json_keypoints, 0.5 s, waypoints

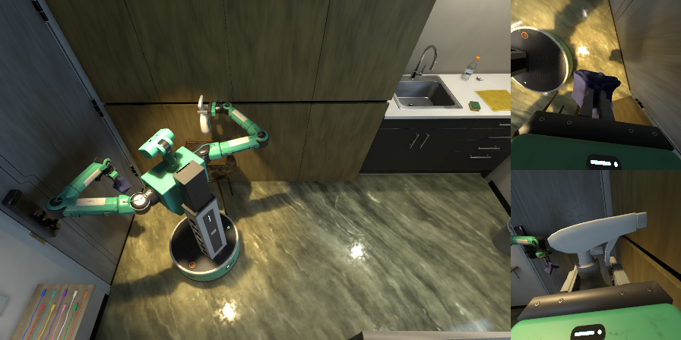R 373 -508 1123, 76 65 0, 65 -76 0, 51. L 486 222 901, 0 0 -100, 99 14 0, 11. Base. Camera -977 455 2374, 41 -48 -78, -77 -63 -2
{"right": {"points": [282.1, -586.3, 1123.8, 350.3, -481.4, 1123.2, 396.4, -535.4, 1123.5]}, "left": {"points": [485.6, 222.6, 1020.6, 501.5, 224.4, 900.6, 470.8, 220.0, 900.5]}, "base": [0.0, 0.0, 0.000]}

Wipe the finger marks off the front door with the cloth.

{"right": {"points": [281.6, -586.4, 1124.5, 351.5, -483.4, 1123.9, 394.4, -533.6, 1124.2]}, "left": {"points": [487.1, 223.1, 1020.8, 499.1, 224.0, 900.7, 473.3, 220.2, 901.0]}, "base": [-2.3, -0.9, -0.209]}
